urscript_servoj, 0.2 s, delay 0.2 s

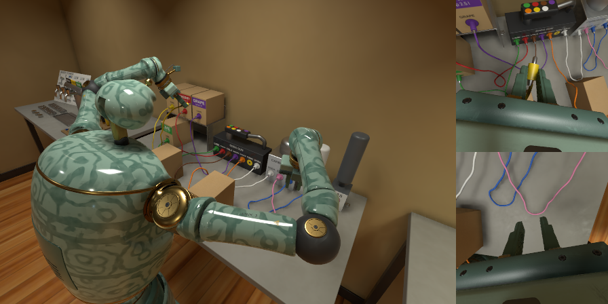R joints 139 77 -108 109 134 -107 47, 491 -394 237, 24 9 -97, 33 -94 0, 28. L joints 137 53 -87 110 127 -95 64, 536 193 381, 55 -26 -79, -43 -90 0, 17. Torso joints 221. Base. Camera -154 -567 732, 70 50 -51, 60 -80 4
servoj([2.4256, 1.3384, -1.8908, 1.9074, 2.3304, -1.8651, 0.8183]) # right
rq_move(190) # right
servoj([2.3878, 0.9276, -1.5179, 1.9252, 2.2139, -1.6555, 1.1245]) # left
rq_move(217) # left
set_torso([0.221])
set_base([0.000, 0.000, 0.0000])

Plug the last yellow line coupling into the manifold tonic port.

servoj([2.4266, 1.3391, -1.8906, 1.9096, 2.3305, -1.8659, 0.8201]) # right
servoj([2.3891, 0.9285, -1.5180, 1.9262, 2.2154, -1.6569, 1.1255]) # left
rq_move(254) # left
set_base([0.006, -0.090, -0.0024])
